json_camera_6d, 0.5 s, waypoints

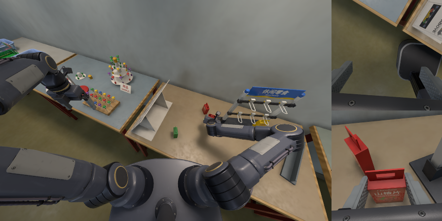R 367 55 891, 34 -27 90, 91 34 -24, 55. L -410 -17 538, 0 58 81, 100 0 0, 110. Base. Head 0 54. Camera 829, 0 -58 -81
{"right": {"position": [0.367, 0.055, 0.891], "rotation": [0.244, -0.899, -0.364, 0.907, 0.344, -0.242], "gripper": 0.055}, "left": {"position": [-0.410, -0.017, 0.538], "rotation": [0.002, -0.813, 0.582, 1.000, 0.001, -0.002], "gripper": 0.110}, "base": [0.000, 0.000, 0.000], "head": [0.002, 0.950]}

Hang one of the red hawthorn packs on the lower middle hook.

{"right": {"position": [0.368, 0.048, 0.881], "rotation": [0.244, -0.899, -0.365, 0.907, 0.344, -0.242], "gripper": 0.053}, "left": {"position": [-0.410, -0.017, 0.538], "rotation": [0.002, -0.813, 0.582, 1.000, 0.001, -0.002], "gripper": 0.110}, "base": [0.000, 0.000, 0.000], "head": [0.003, 0.950]}
